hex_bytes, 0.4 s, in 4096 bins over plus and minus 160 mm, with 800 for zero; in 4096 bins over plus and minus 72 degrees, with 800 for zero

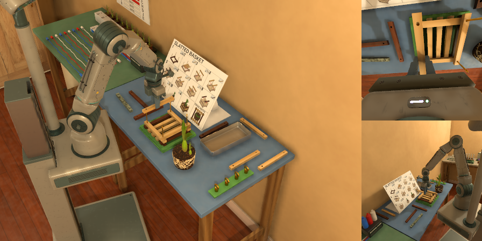R -135 1161 1421, 0 100 0, 59 0 -81, 17. Base. Camera 1298, -1 66 75, 100 2 0

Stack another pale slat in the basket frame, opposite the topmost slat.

7FC800A8C8007FF807FFE800800800
